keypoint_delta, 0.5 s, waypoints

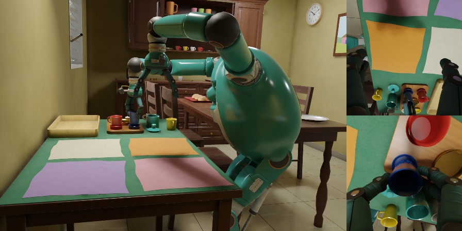R -178 239 1353, -1 100 1, -63 -2 78, 43, tips 0 -30 145, 12 29 146, -12 31 146. L -60 103 1043, 0 100 0, -97 0 -23, 126, tips 0 75 145, 12 -74 147, -12 -74 147. Base. Camera 1105, 1 17 98, 100 -4 0

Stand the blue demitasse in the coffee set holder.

R500512500491500511510500488t500513497i500491498m500489498 L500500500 B500500500
